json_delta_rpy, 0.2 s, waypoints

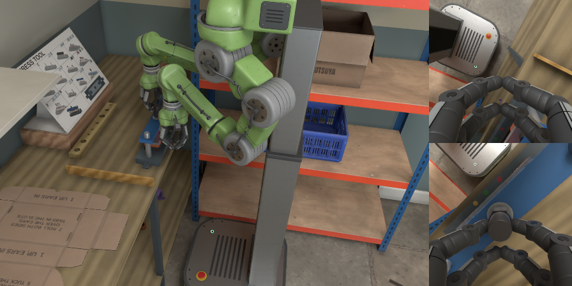R 390 -114 162, 0 0 -100, 67 75 0, 20, tips 18 -18 146, 18 18 146, -18 5 146, -18 -6 145. L 252 98 162, 0 0 -100, 91 41 0, 0, tips 18 8 145, 18 -5 146, -18 -6 146, -18 7 146. Base. Camera -54 1106 985, 13 -78 -62, -98 -19 3

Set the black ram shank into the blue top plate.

{"right": {"position": {"x": -7.6, "y": -5.6, "z": -0.3}, "rotation": {"roll": 0.0, "pitch": 0.0, "yaw": -29.0}, "grip": 0.04, "thumb": {"thumb_x": 0.1, "thumb_y": 11.1, "thumb_z": -4.0}, "index": {"index_x": 0.0, "index_y": -17.2, "index_z": -6.2}, "middle": {"middle_x": 0.0, "middle_y": -15.1, "middle_z": -7.4}, "ring": {"ring_x": 0.0, "ring_y": 15.1, "ring_z": -7.3}}, "left": {"position": {"x": -0.2, "y": 0.0, "z": 0.1}, "thumb": {"thumb_x": 0.0, "thumb_y": -2.9, "thumb_z": -0.9}, "index": {"index_x": 0.0, "index_y": 3.3, "index_z": -2.0}, "middle": {"middle_x": 0.0, "middle_y": 3.7, "middle_z": -1.9}, "ring": {"ring_x": 0.0, "ring_y": -4.0, "ring_z": -1.5}}, "base": {"forward": 0.0, "left": 0.2, "turn_left": 0.0}}
